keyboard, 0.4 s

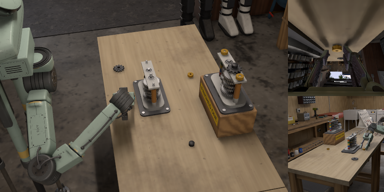R -124 1025 1113, -2 64 77, -100 0 -3, 43. Base. Camera 1054, -3 68 74, 100 4 0

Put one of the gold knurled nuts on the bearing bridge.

> r6 s2
